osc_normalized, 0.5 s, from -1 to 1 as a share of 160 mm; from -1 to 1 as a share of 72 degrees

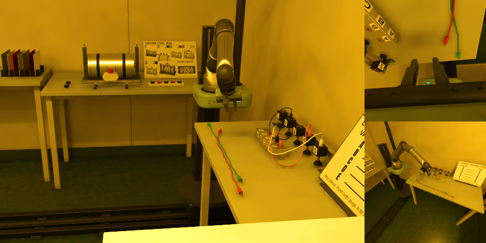R 569 -37 975, -45 29 -84, -27 -95 -17, 28. Base. Camera 2217 -485 1545, -93 12 -35, 12 99 2

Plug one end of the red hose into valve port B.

[-0.241, -0.247, -0.387, -0.056, 0.191, -0.058, 0.50, 0.000, 0.000, 0.000]
